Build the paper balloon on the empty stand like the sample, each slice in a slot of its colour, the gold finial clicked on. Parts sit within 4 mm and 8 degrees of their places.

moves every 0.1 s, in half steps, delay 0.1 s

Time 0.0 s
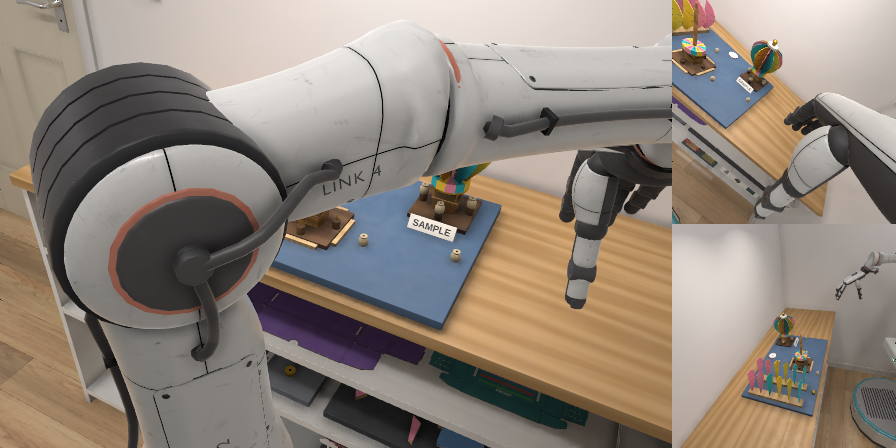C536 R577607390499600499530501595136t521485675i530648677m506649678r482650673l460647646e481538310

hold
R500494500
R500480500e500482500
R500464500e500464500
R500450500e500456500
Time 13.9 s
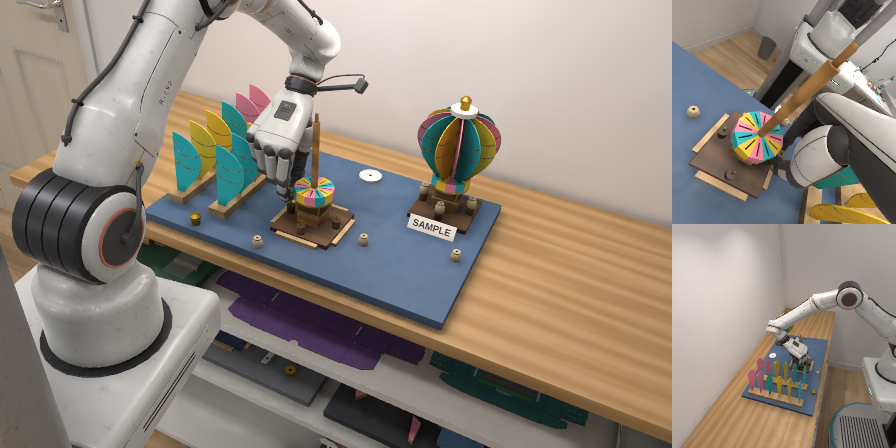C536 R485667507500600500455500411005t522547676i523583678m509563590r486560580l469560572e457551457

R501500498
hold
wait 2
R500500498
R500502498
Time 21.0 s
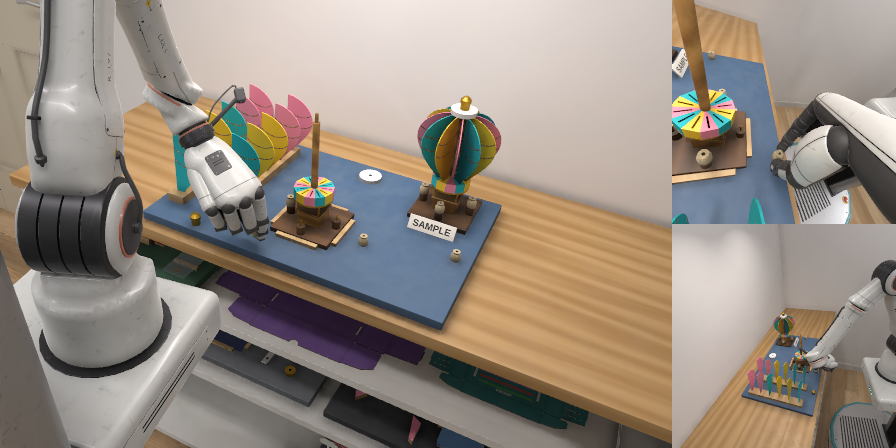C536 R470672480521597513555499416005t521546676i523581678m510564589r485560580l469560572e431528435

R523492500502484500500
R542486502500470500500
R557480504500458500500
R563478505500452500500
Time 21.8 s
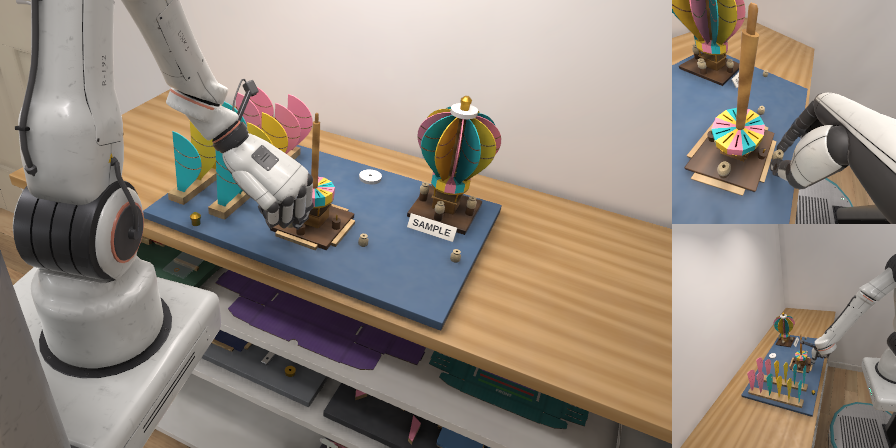C536 R488667483511597521586501450005t522546676i523581678m510564589r485560580l469560572e435523421

R515502519500496498500
R508502515
R504500509
R503500503
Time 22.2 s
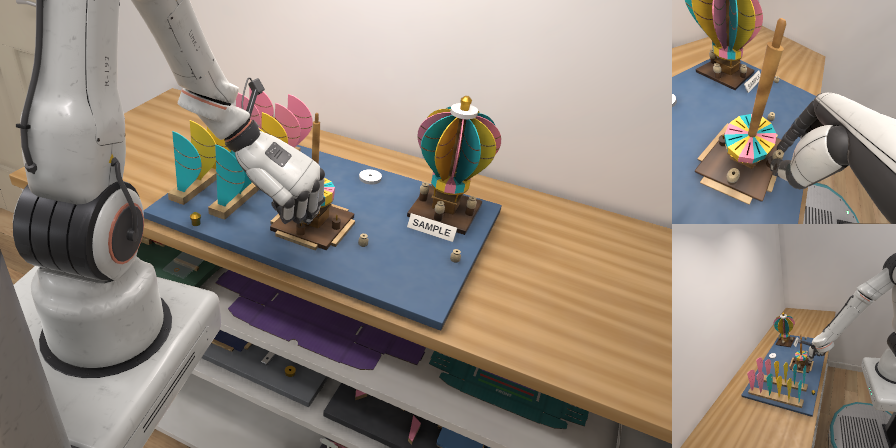C536 R492667487511597521589500455006t522546676i523581678m510564589r485560580l469560572e437523423

hold
R500500498502500500500
hold
hold
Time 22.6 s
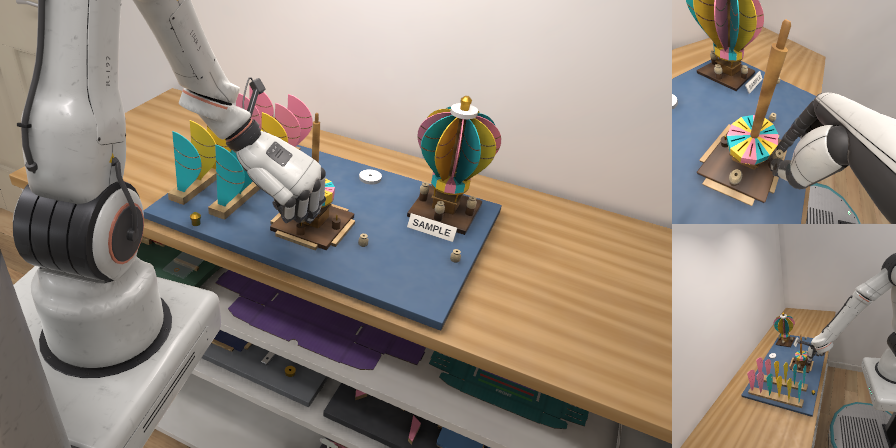C536 R492667488511597522589500455006t522546676i523581678m510564589r485560580l469560572e437524424

hold
hold
R500502498500498500500
R500506498
R500510498
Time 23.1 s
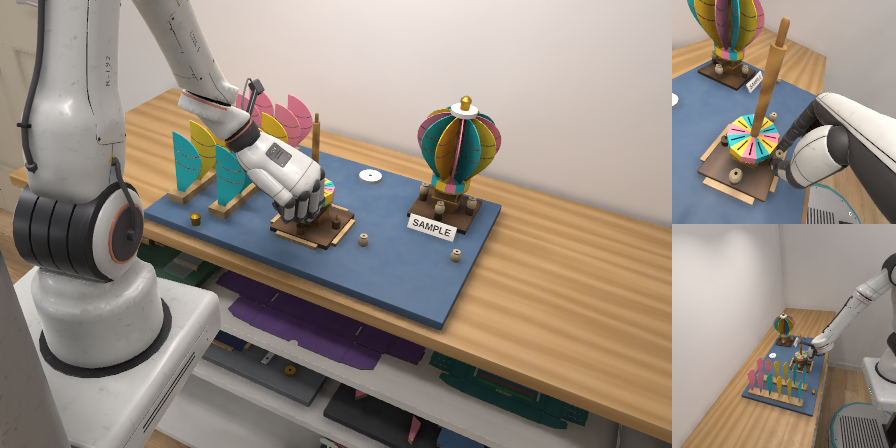C536 R492668487511597522589500455006t522546676i523581678m510564589r485560580l469560572e437524424

R500512500
R500510500
hold
R500500498
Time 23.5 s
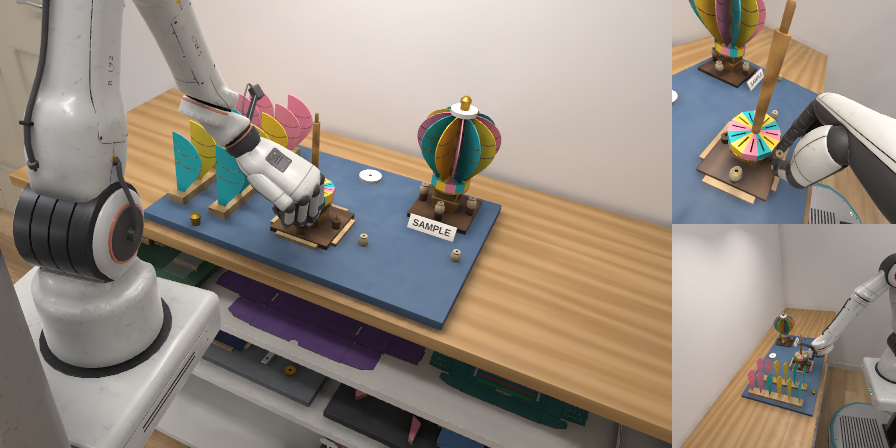C536 R492670488511597522589500455006t522546676i523581678m510564589r485560580l469560572e437525426

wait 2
R501500498t501507498i501493498
R501502498t500502499i500498499
Rt500499500i500501500
Rt500499500i500501500
Rt500498500i500502500
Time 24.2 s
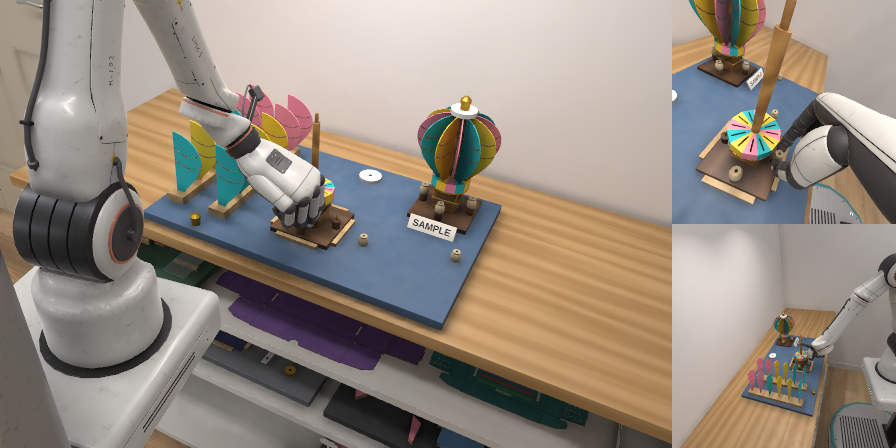C536 R492671487511597522590500455007t521545676i522582678m510564589r485560580l469560572e437525427

R500498498t500498500i499502500
R499496496t500495500i499507500m500499502r500499502l500499502
R496492491t500490500i499513500m499501505r500498506l500500504
R494484485500498502500t500493500m499499507r500499505l500498505
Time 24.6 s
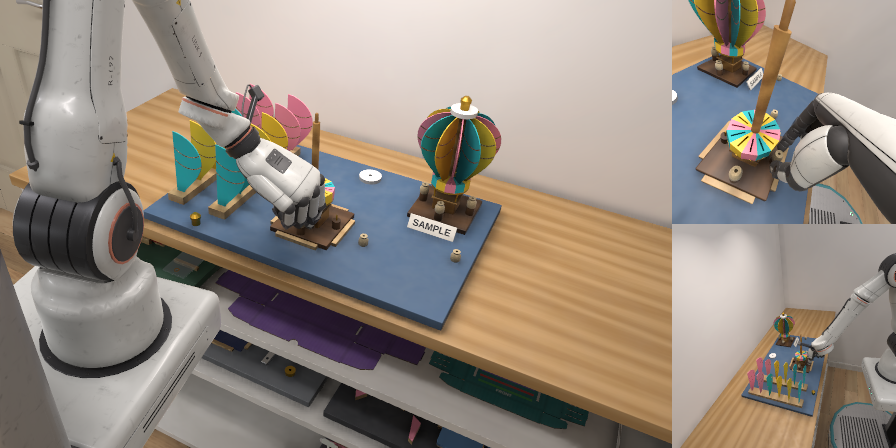C536 R492670487511597522589500455011t521542676i522585678m510564590r485560580l469559573e437525426

R498476482501494504500t500497500m499498511r500498509l501497508
R508470483501484510500t500501500
R519470487498472517500m500501505r500499507l501500504
R531474492499466519500m500500503r500500503l501500502
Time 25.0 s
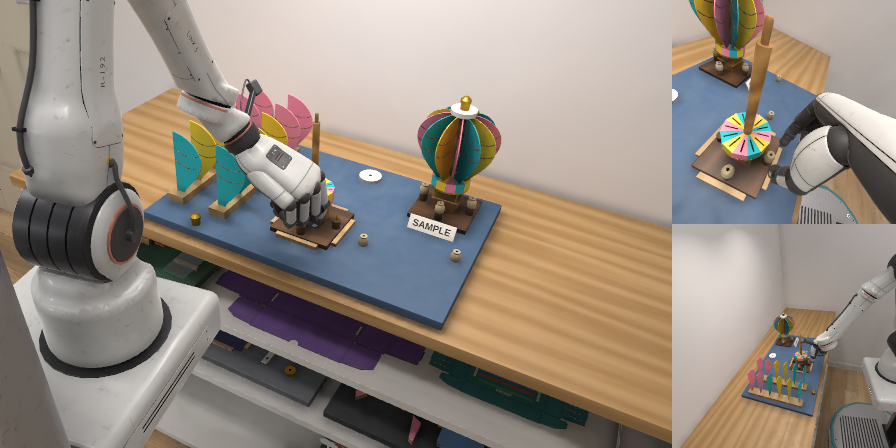C536 R491667485508597523591502459023t521535676i522596678m509562599r486558589l469556580e436522417

R536478497499462521500m500500503r500500502l501500502
R535482501501462518500
R533486500501466512500m500500502l501499501
R531490500502468510500
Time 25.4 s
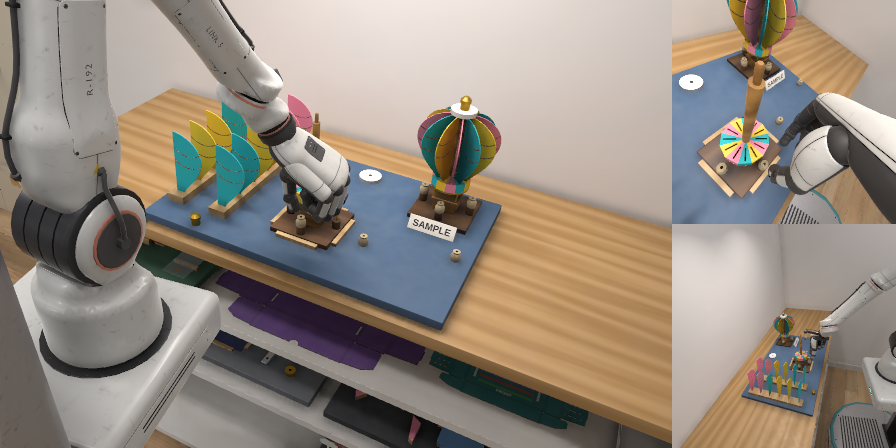C536 R497662484485597521597518487022t521536676i522597678m509562604r486557594l470556584e437520408

R529492501502470508500
R529494501503472505500
R527496501505474503500
R525500500504476501500
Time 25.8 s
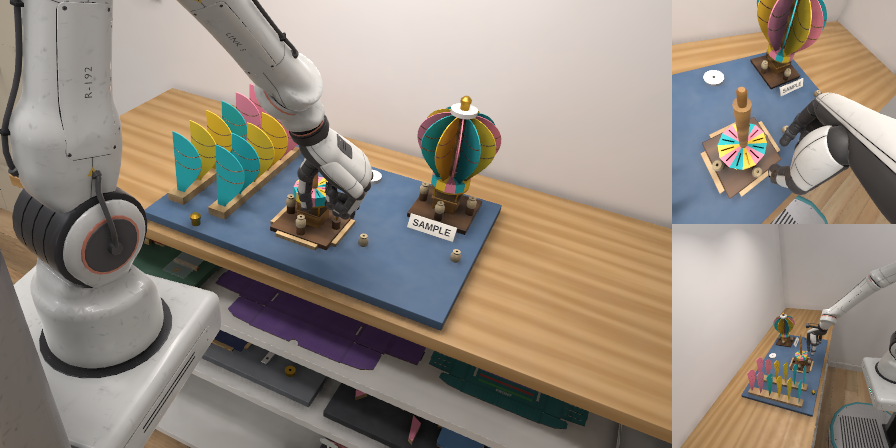C536 R503660484473595518596525510022t521536676i522597678m509562605r486557594l470555584e440520407

R525500502504476501500
R523500502504478501500
R525502500506478499500
R523504500506478499500
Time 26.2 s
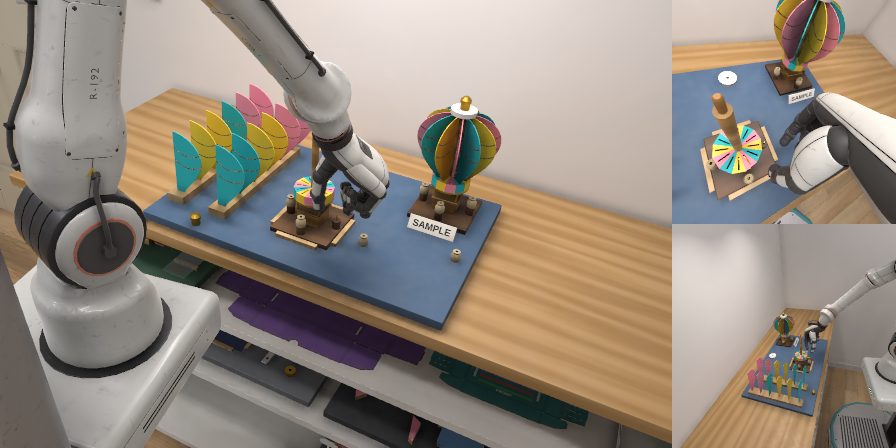C536 R508660485469594516592526528022t521536676i522597678m509562605r486557594l470555584e444521409

R523504500506480499500
R523506500508480498500
R520508499510480498500
R520508499512482497500
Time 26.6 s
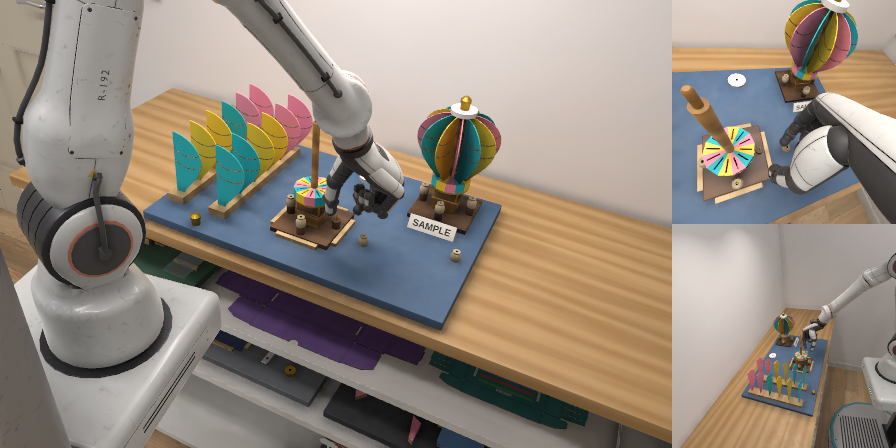C536 R513661485467593515587524544022t521536676i522597678m509562605r486557594l470555584e450522411

R520508499512482497500
R518512498514482497500
R520514497516484496500
R519518495519486495500
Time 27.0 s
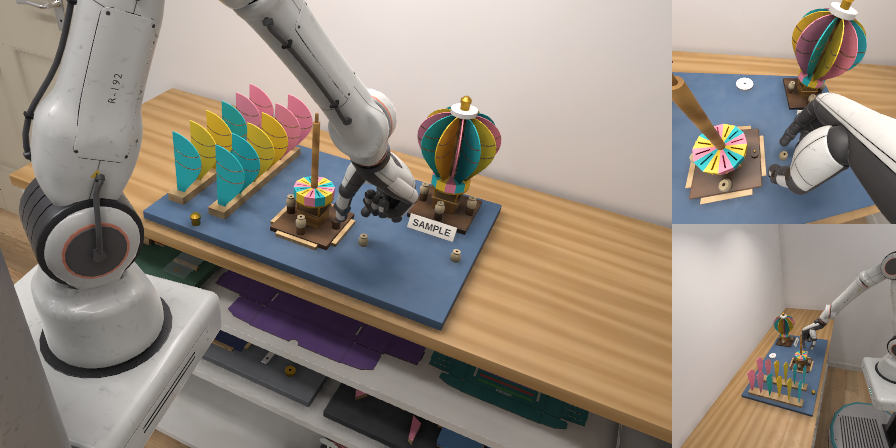C536 R518664485466592518580518558022t521536676i522597678m509562605r486557594l470555584e456524412

R519522495521488495500
R517526494521490495500
R513528495517492496500
R507526496512496497500
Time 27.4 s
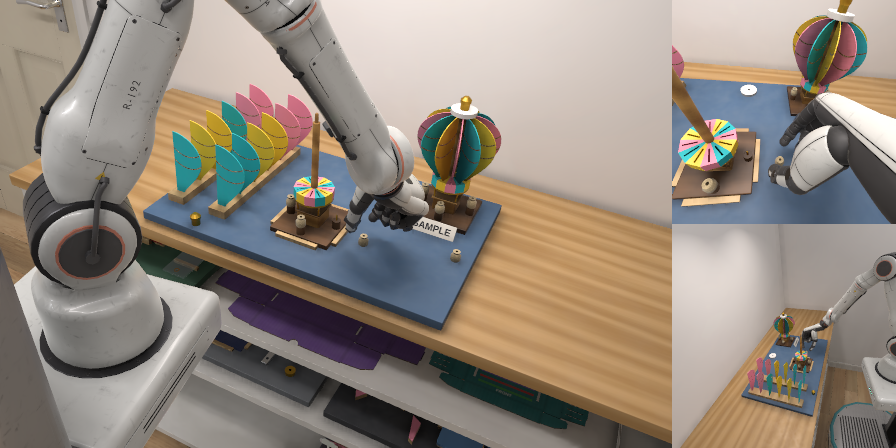C536 R522668485467590528574506567022t521536676i522597678m509562605r486557594l470555584e466528413

R501520498505500497500
R498510499
hold
hold
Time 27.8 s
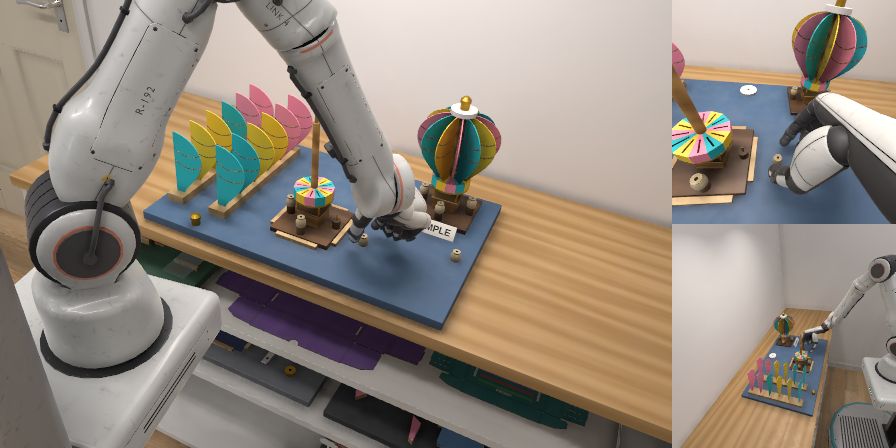C536 R523673485469589532573501568022t521536676i522597678m509562605r486557594l470555584e471531414

hold
hold
R498498500
R496498501
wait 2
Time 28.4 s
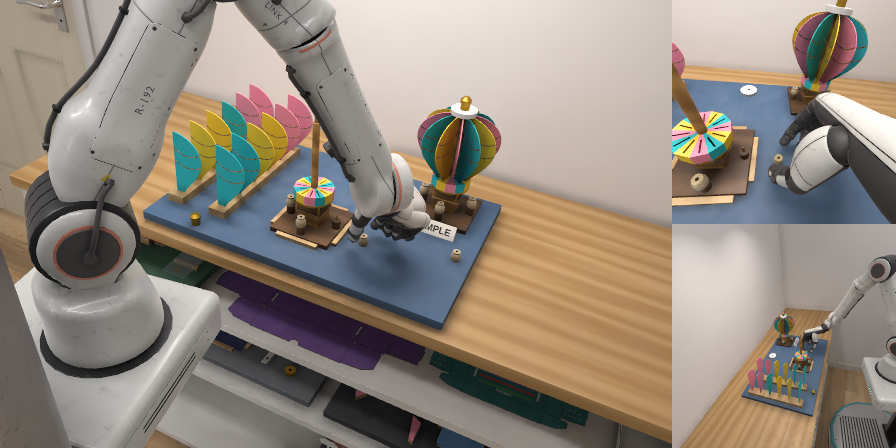C536 R523673485469589532573501568022t521536676i522597678m509562605r486557594l470555584e471531414

hold
R498508499t500504500i500494499
R498518499
R498522499t500504500i500494500
R500522500t500503500i500496500
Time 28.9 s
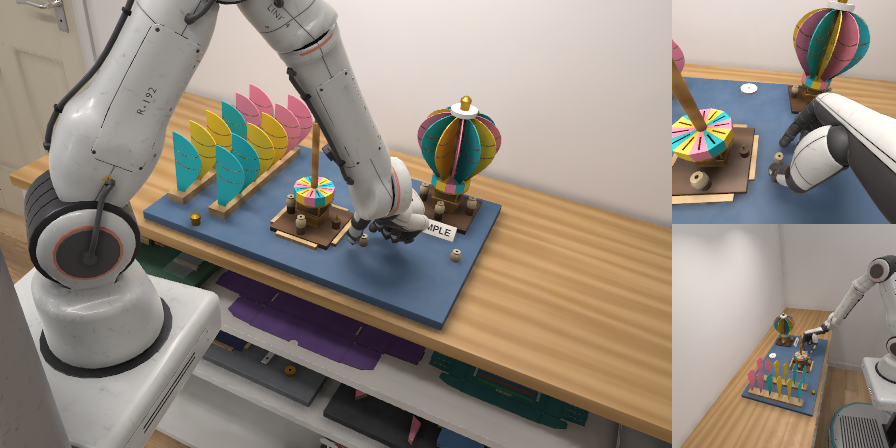C536 R523675485469589532573501568017t521539676i522593678m509562605r486557594l470555584e472532415

R500514500t500503500i500496500
R500504500502500500500t500503500i500495500
Rt500504500i500495500
Rt500504500i500495500
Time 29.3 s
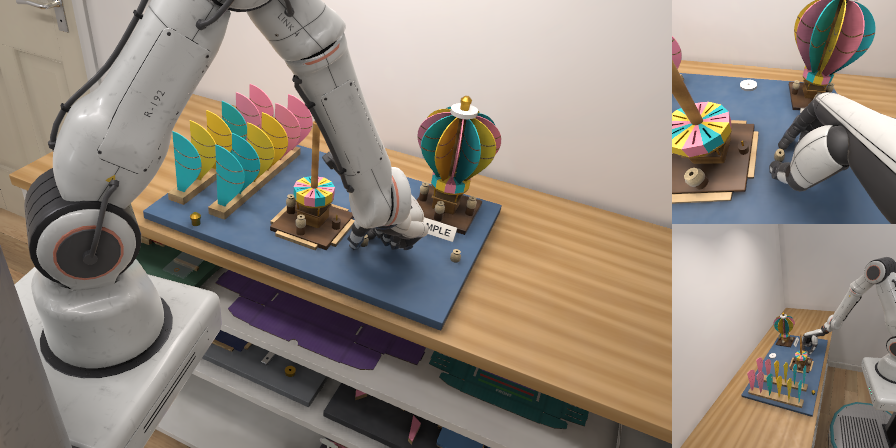C536 R523678485469589533573501568011t521542676i522588678m509562605r486557594l470555584e475534416

Rt500504500i501495500
Rt500504500i501495500
R498500499t500501500i500498500
Rt500504499i500495498m500500498r500500498l500500499
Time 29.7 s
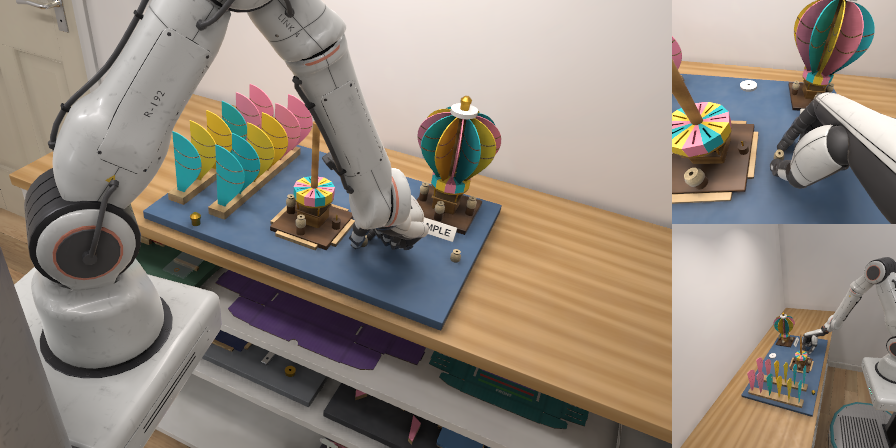C536 R523678485469589533573500568005t522546677i523583679m509562605r486557594l470555584e475534416

Rt501508497i501492496m500499495r500500496l501500496
R498498499t501509497i502491497r500500496
R498492499t501511497m500500495r500500496l501501496
R500484500i501491498m500500495r500500496l501501496
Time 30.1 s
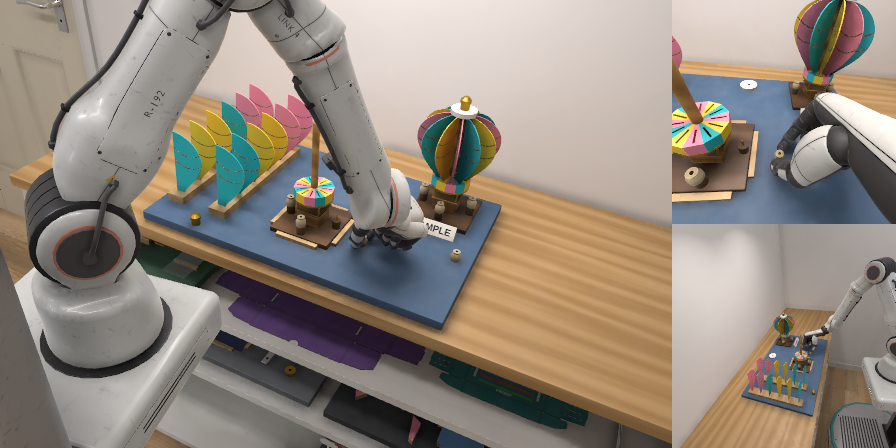C536 R523678485469589533573500568004t522546676i523582678m509561601r486557590l470555581e475534416

R500474500t501510498r500501496
R500466500i501490497m500500496r500501496l500501497
R498476499m500500496r500501496l500501497
R498490499
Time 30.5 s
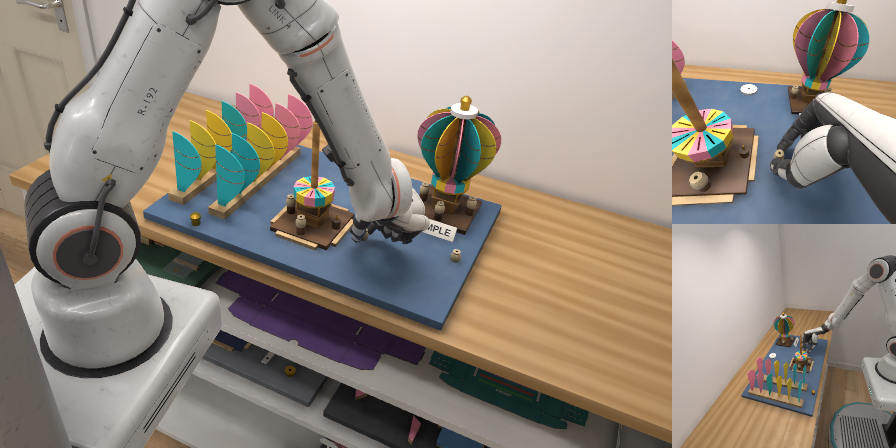C536 R523673485469589533573500568003t522547676i522582678m509562596r486557586l470557577e471531414

Rm500500496r500501496l500501497
hold
R498498500500498500500m500501497r499502498l500501498
R493494506500492500500
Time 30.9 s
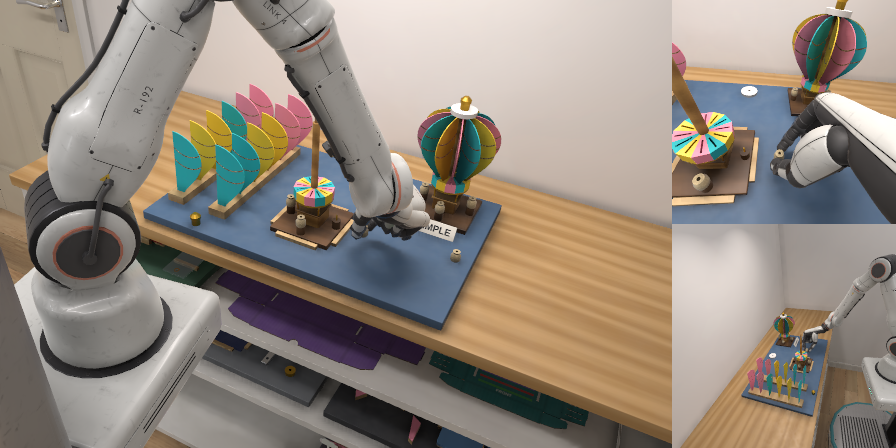C536 R523672485469589533573500568004t522547676i522582678m509562592r486558581l469558573e470531414

R485488514500482500500m500502498r499502499l500501499
R476480527500470500500
R468474535500462502500
R463478534500462502500
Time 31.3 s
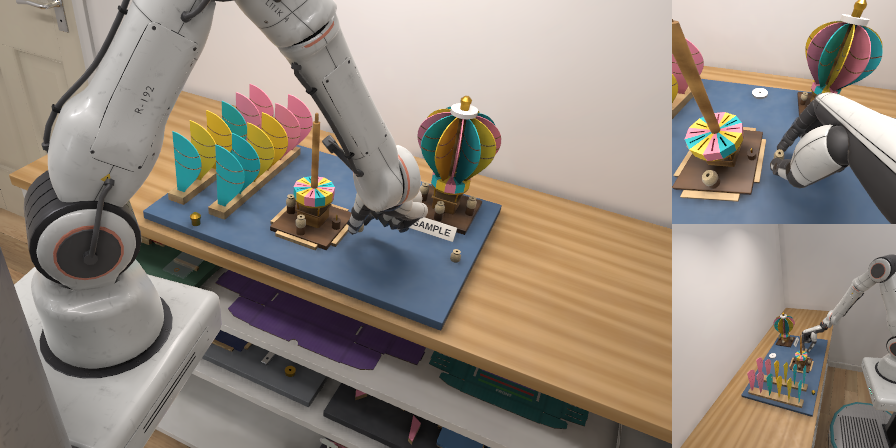C536 R520670488465589528563500577005t522547676i522582678m509564589r486560580l469559572e470531415

R466484527500470500500
R470492520500484500500
R477498514
R484502508
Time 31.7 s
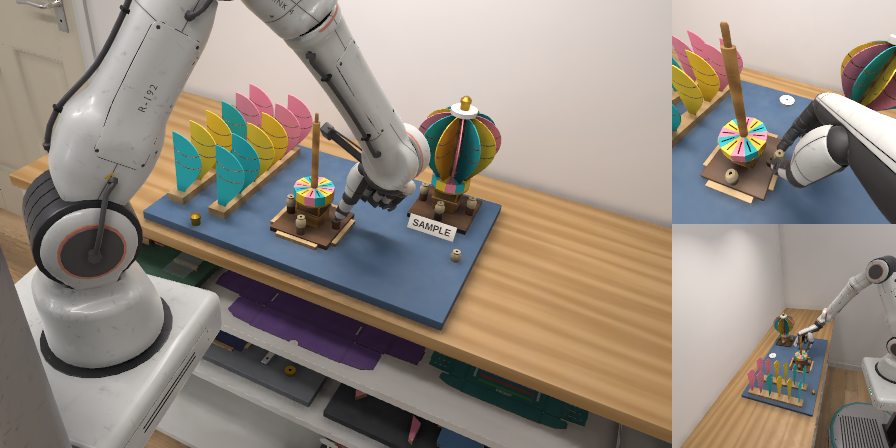C536 R513667493460589520546501589005t522547676i522582678m509564589r486560580l469559572e470532418

R488502503
R492500500502500501500
hold
hold
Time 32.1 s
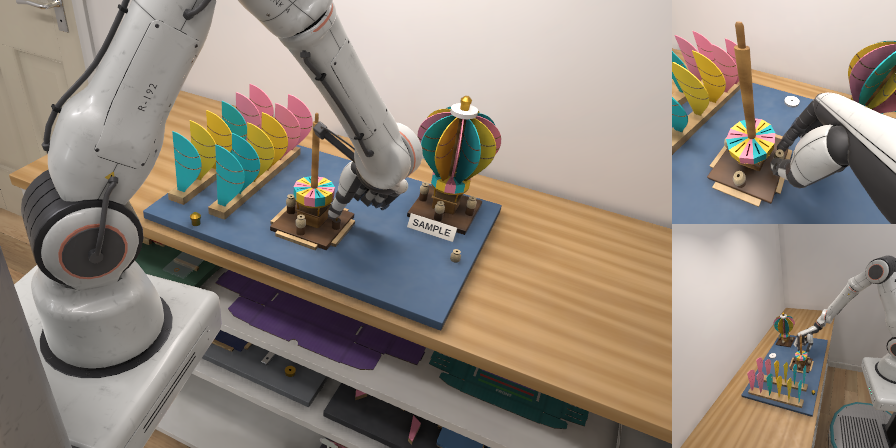C536 R510667495459589520545501589005t522547676i522582678m509564589r486560580l469559572e469531418

R500498500
hold
hold
hold
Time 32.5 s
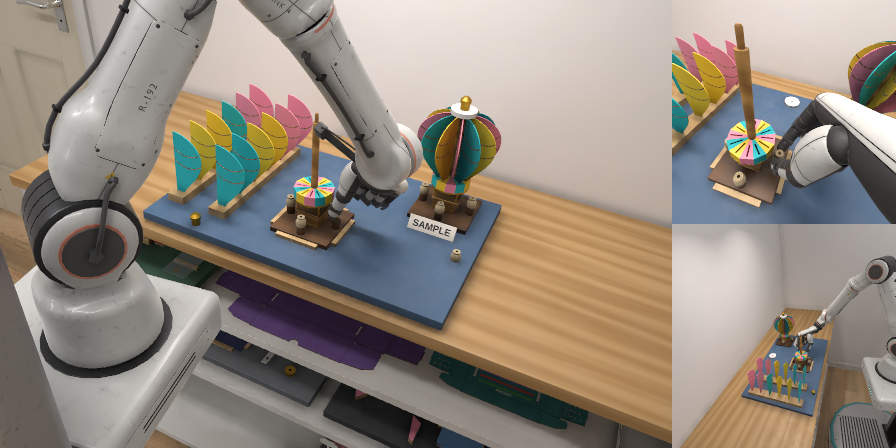C536 R510667495459589520545500589005t522547676i522582678m509564589r486560580l469559572e469532418

R500500498
R500504498
R500506498
R500510498
R498512499
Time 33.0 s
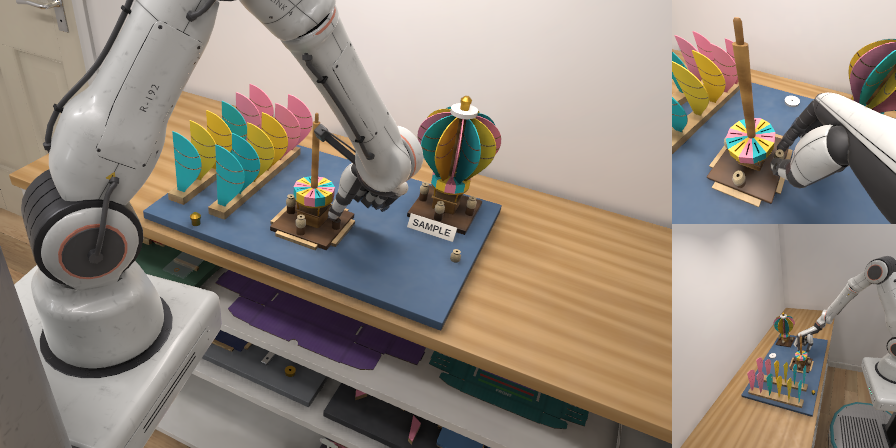C536 R510668495459589520545500589005t522547676i522582678m509564589r486560580l469559572e470532419

R498510499
hold
R500500500
hold
hold
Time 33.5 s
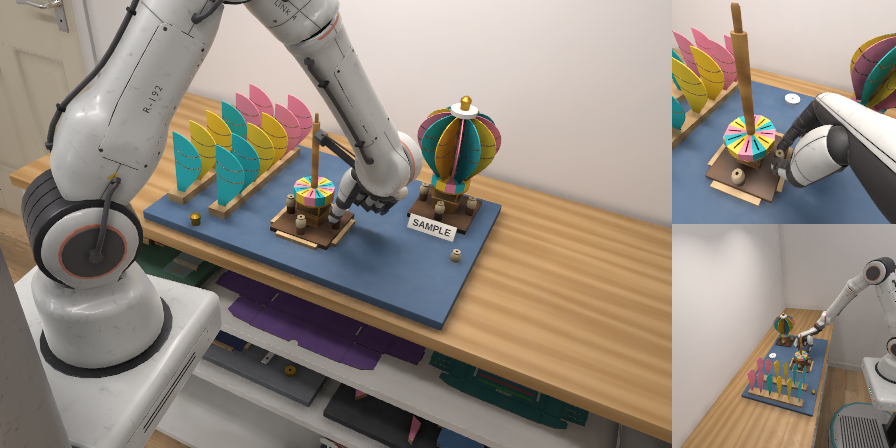C536 R510670495459589520545500589005t522547676i522582678m509564589r486560580l469559572e472533419

R498500499t501507498i501493498
Rt500502499i500498499
Rt500499500i500501500
R500500498t500499500i500501500
Rt500498500i500502500
R500498498t500498500i499502500
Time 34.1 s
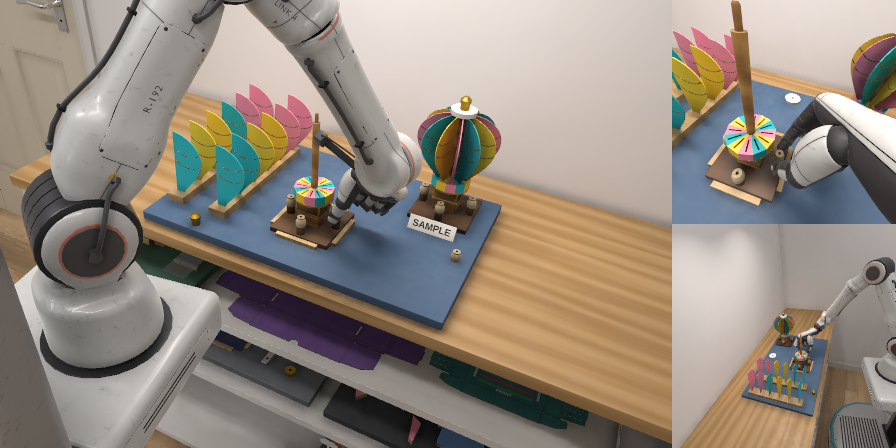C536 R510671495459589520545500589007t522545677i522583678m509564589r486560580l469559572e472533419

R501496498t500495500i499508500m500499502r500499502l500499502
R503492497t500490500i499513500m500501505r501496504
R511486493t500493500i499511500m500500507r500498508l501497507
R520482489m499498511r500499506l501499504
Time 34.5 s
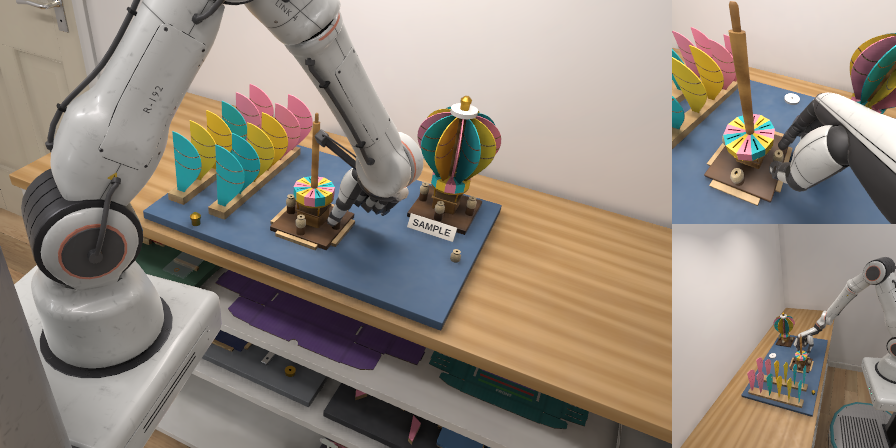C536 R511670495459589520545500589016t521540677i522591678m509564592r486558582l468559573e472533419

R535482485i500501500r500500504l501498508
R551486481m500500503r500500503l501499506
R570494476m500500503r500500503l501499505
R588500472m500500503r500500503
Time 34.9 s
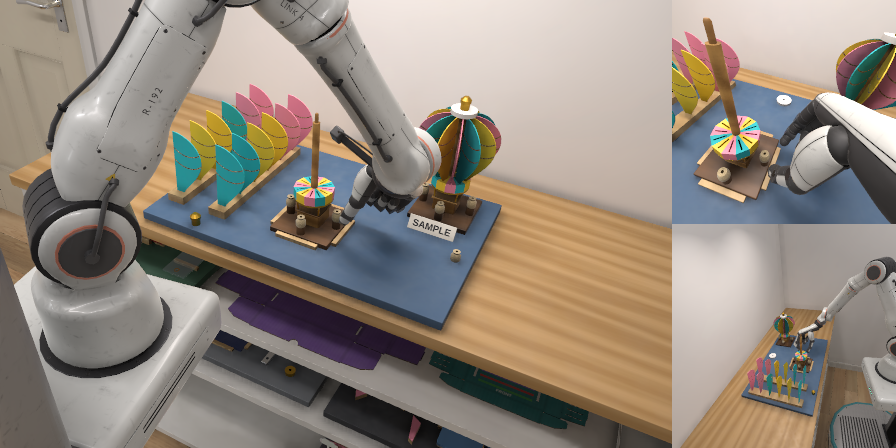C536 R518667492459589520545500589023t521536676i522597678m509562601r486557589l469556582e474533417

R601506466m500500503r500500503l500500501
R609506464m500500502r500500503
R609504464
R610504464
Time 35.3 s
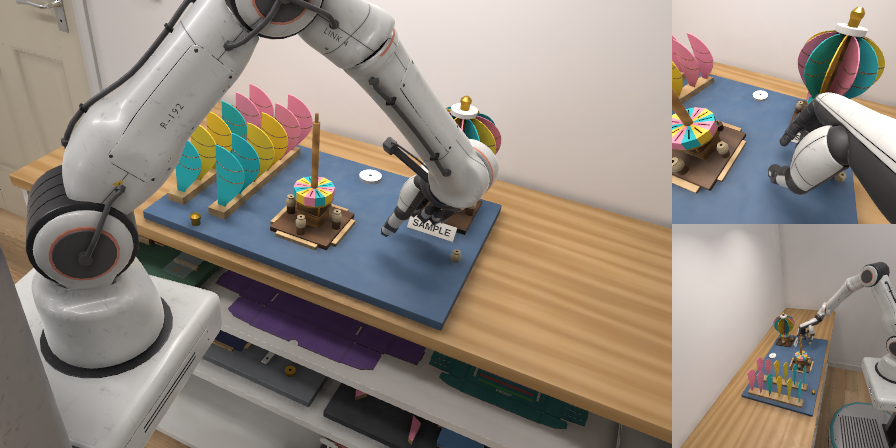C536 R540668485458589520545501590022t521536677i522597678m509562604r486557593l469556584e485541415

R601506466
R585506470
R564510477
R540514486
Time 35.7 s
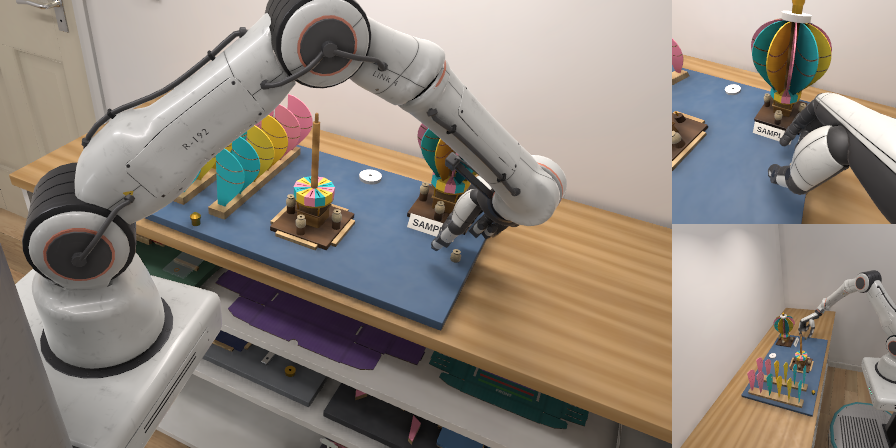C536 R562669478458588520544501590022t521536677i522597678m509561605r486557594l469556584e498553413

R519514493
R506510499
R500506500
hold
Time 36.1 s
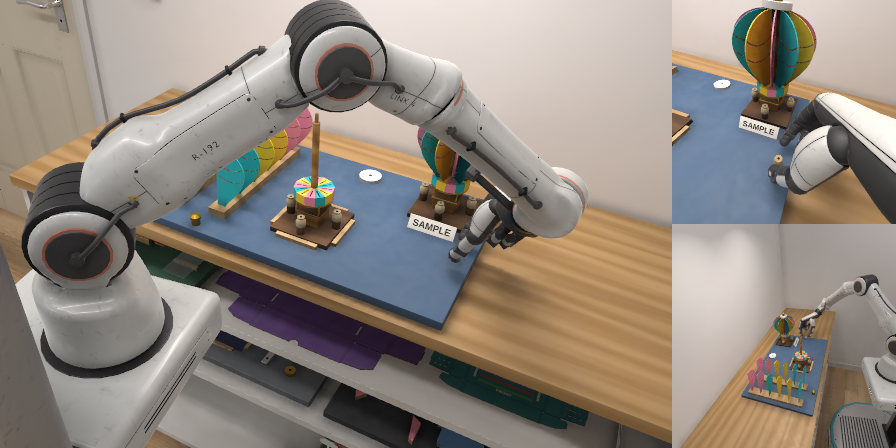C536 R568673476458588520545501589022t521536677i522597678m509561605r486557594l469556584e502559412

hold
hold
R496506499t500505500i500494500
R495516497
R495522497i500494500
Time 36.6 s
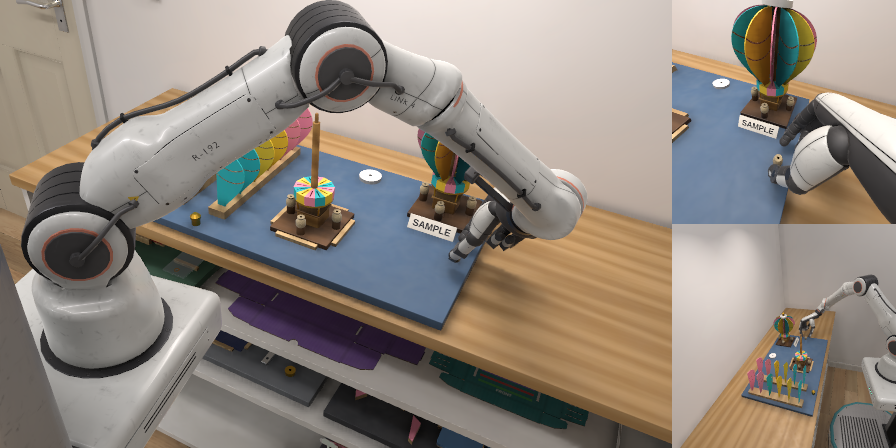C536 R568674476459589520545500589021t521537677i522596678m509561605r486557594l469556584e502559412

R498522499t500504500i500493500
R498514499t500504500i500493500
Rt500504500i501493499
Rt500504500i501493499
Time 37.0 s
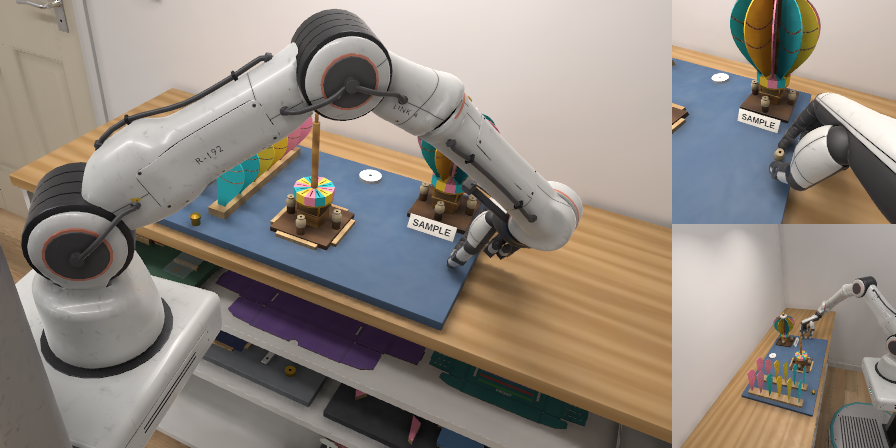C536 R568678476458589520545500589010t522543677i522587679m509562605r486557594l469556584e503561412

R498498500t500504500i501494500
Rt499500500i499500500
Rt500504499i500498499r500500499
Rt501508498i501494497m500500496r500500496l501501497
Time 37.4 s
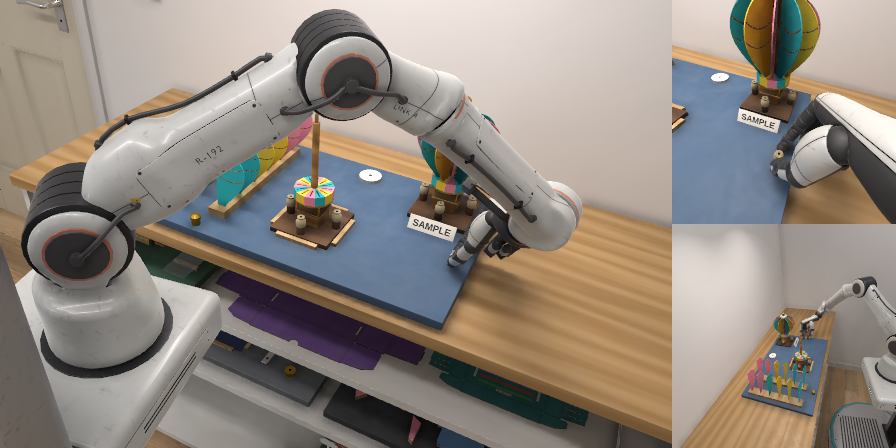C536 R568678476459589520545500589006t522545677i523582679m509562605r486557594l469556584e503561412

Rt501510497i502491497l501501496
Rm500500495r500500496
Rt500510497i501491497m500500495r500500496l501501497
R498492499r500500496l501501497
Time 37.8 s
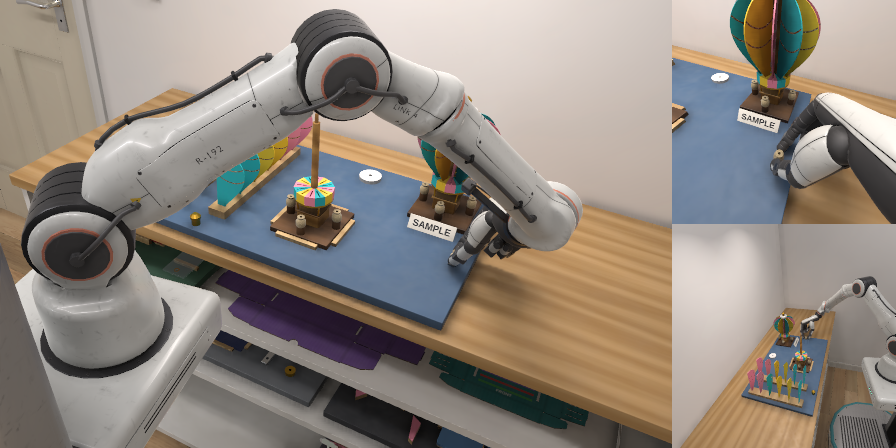C536 R568678476459589520545500589004t522547676i523582678m509562601r486557589l470557581e503561412

R498484499t501509498m500500496r500501496l501501497
R498472499m500500496r500501496l500501497
R498466499
R498474500m500500496r499501496l500501497
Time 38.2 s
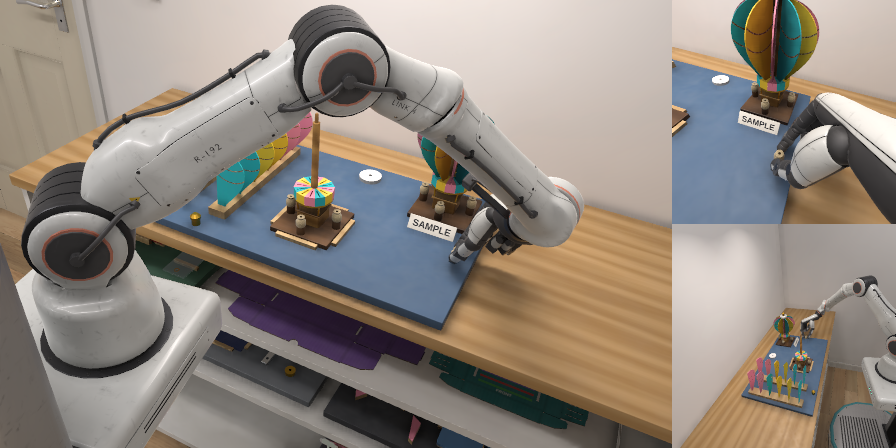C536 R568676476459589521545500589004t521547676i523581678m509562596r486558585l470558577e502559412

Rm500500496l500501497
hold
R498498499m500501497r500502498l500500498
hold
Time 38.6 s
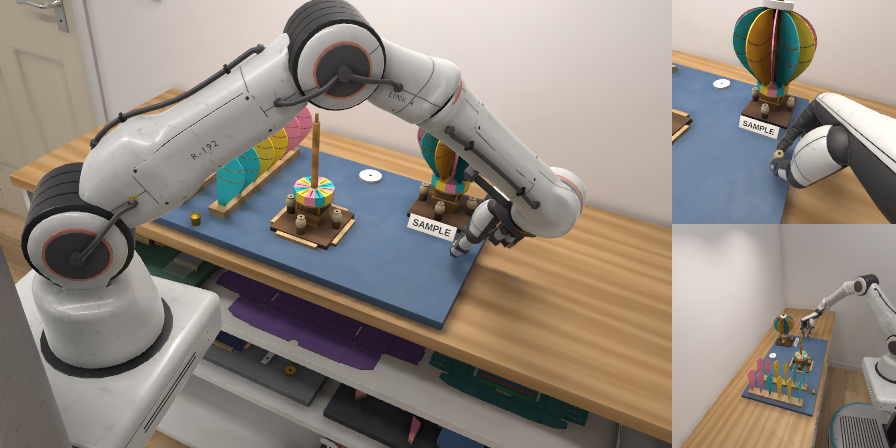C536 R568673476459589520545500589004t521547676i523581678m509563591r486559581l469559573e501558412

hold
R484494500500494498500
R465488501499484496500
R437476504499470494500
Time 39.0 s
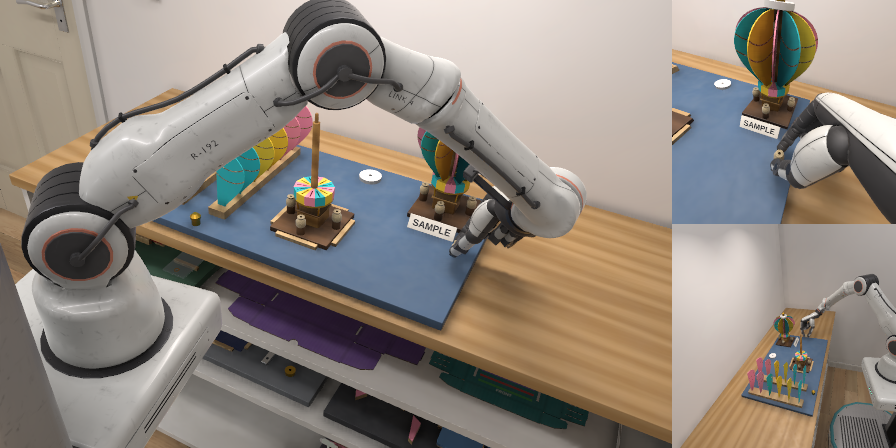C536 R567672476459589520543500590005t521547676i523581678m509564589r486560580l469559572e501557412

R413468506500456494500
R395462508500446492500
R387460510500442492500
R385458519502438493500
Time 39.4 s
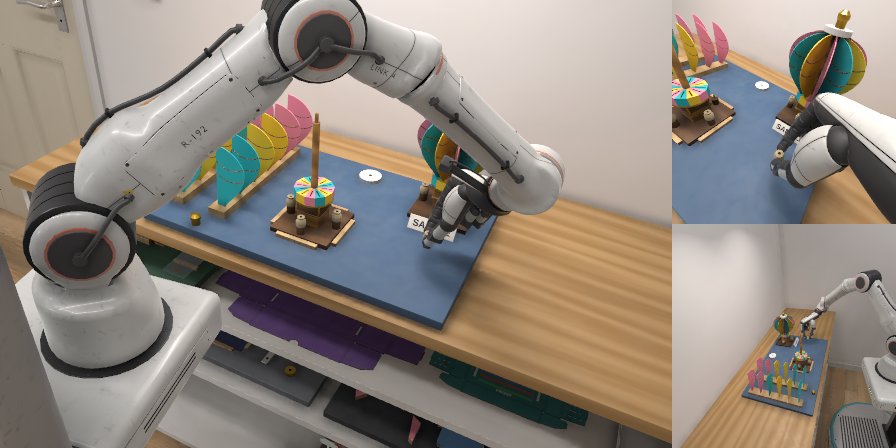C536 R550666476461592508515498599005t521547676i523581678m509564589r486560580l469559572e494550414

R392464529503436495500
R407470548500438498500
R422476565498438499500
R440486588496438501500
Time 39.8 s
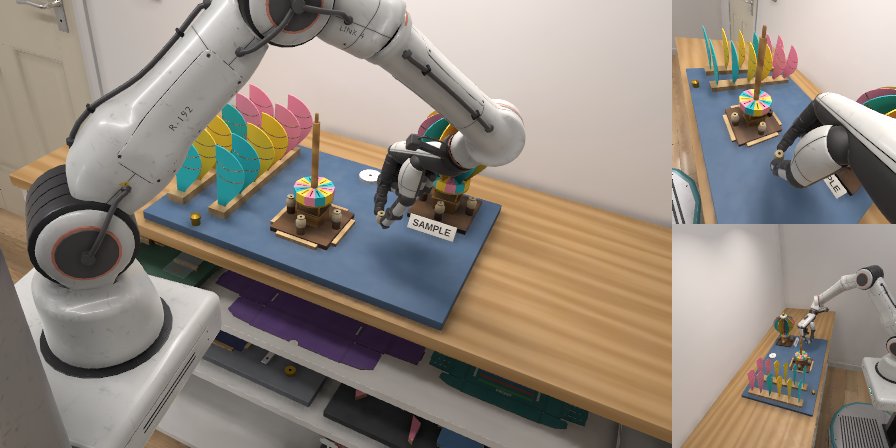C536 R528659482467594492469497595005t521547676i523581678m509564589r486560580l469559572e486544421

R451496601495442503500
R458508602493448504500
R462516594493454506500
R458524585492458508500
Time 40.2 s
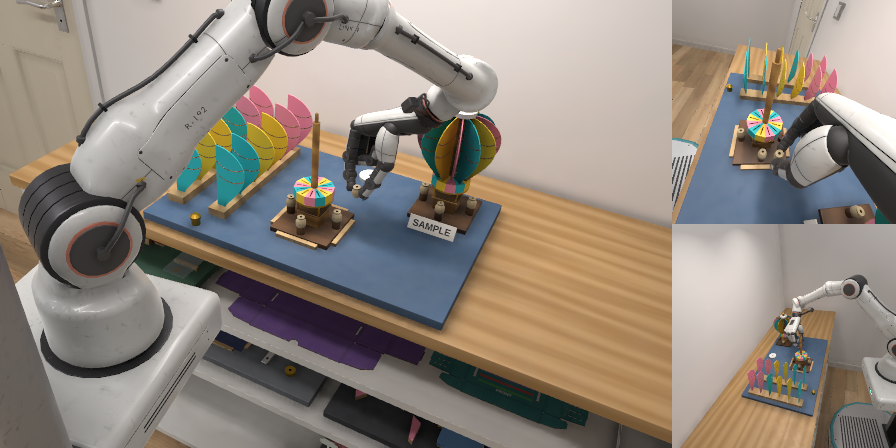C536 R518658501474593475432501573005t521547676i523581678m509564589r486560580l469559572e486555439

R451534574490462509500
R450534554491468506500
R458528529493478506500
R472516503497488503500
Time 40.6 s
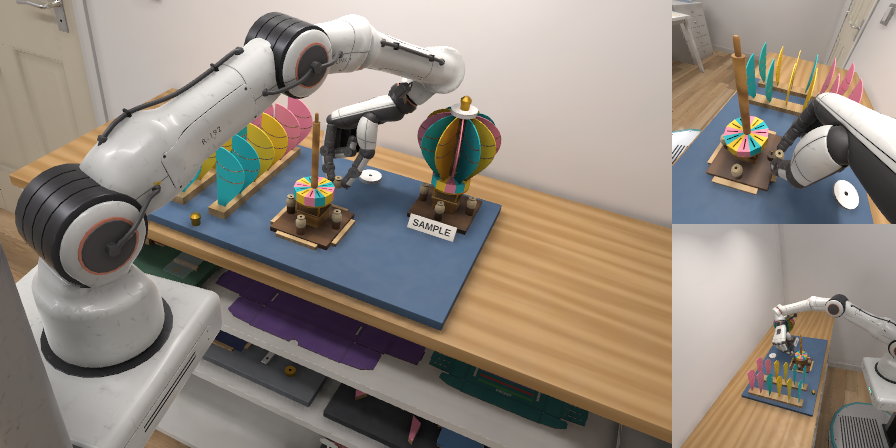C536 R510663516478590463415500552005t521547676i523581678m509564589r486560580l469559572e486577456

R480512486499496502500
R485506483
R492504484
R496500491
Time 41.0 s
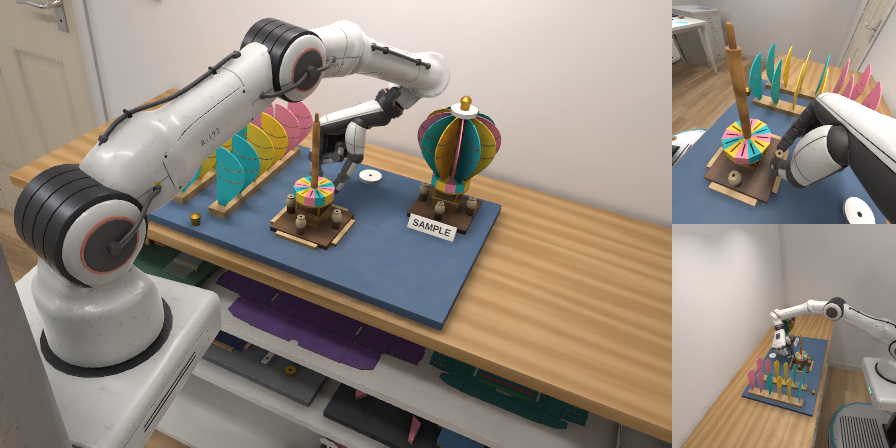C536 R504667516479589459411500545005t521547676i523581678m509564589r486560580l469559572e484578458

hold
hold
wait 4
R499498496
hold
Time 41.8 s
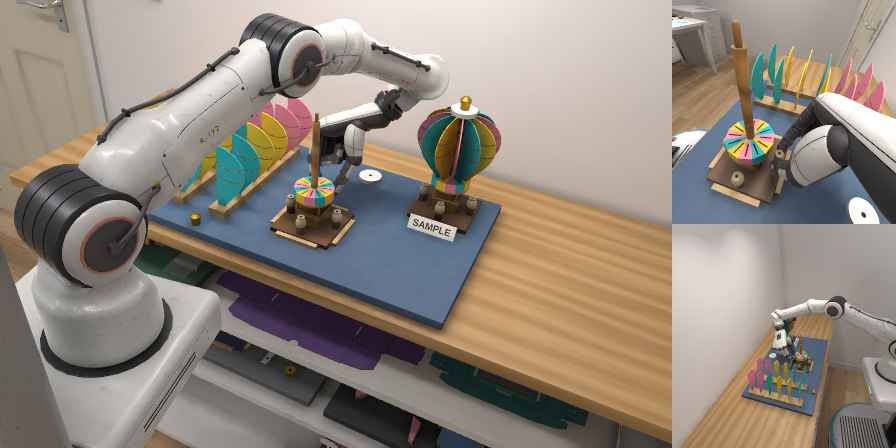C536 R503667515479589459411500545005t521547676i523581678m509564589r486560580l469559572e484577458

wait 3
R500500498
R499504496
R499510496
R498512499
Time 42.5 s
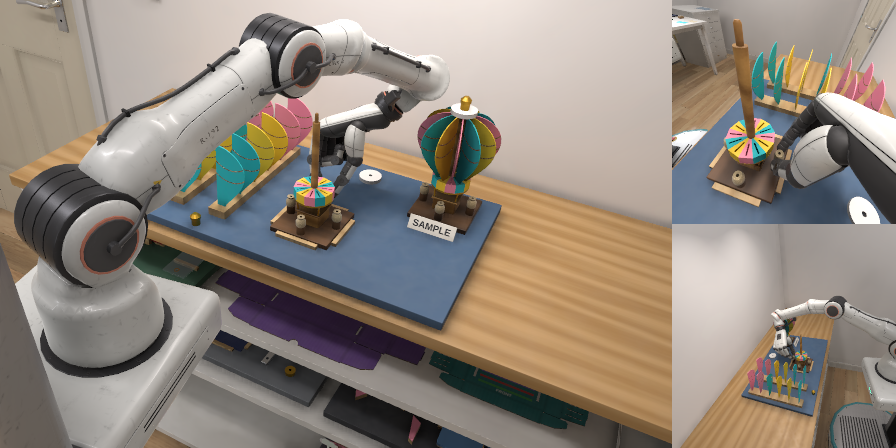C536 R503668514479589459411500545005t521547676i523581678m509564589r486560580l469559572e484577458

R500510498
R500506498
hold
hold
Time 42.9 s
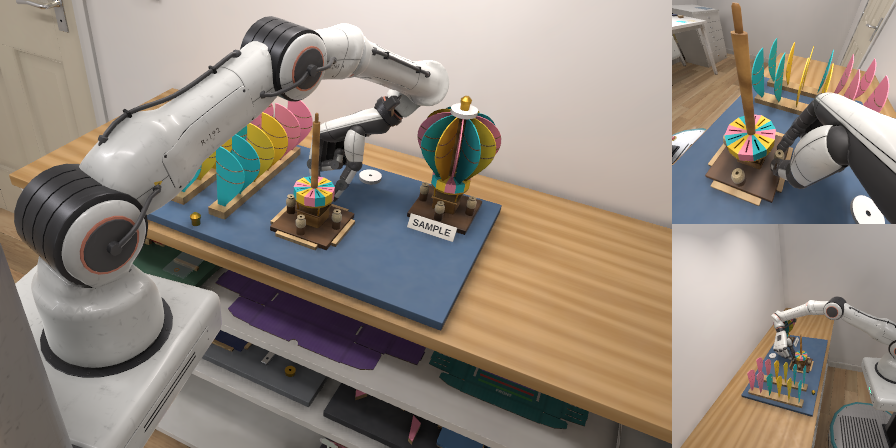C536 R503670514479589459411500545005t521547676i523581678m509564589r486560580l469559572e485578458

hold
Rt501505499i501496499
R498500499t499500500i500499500
Rt500499500i500501500
Rt500498500i500501500
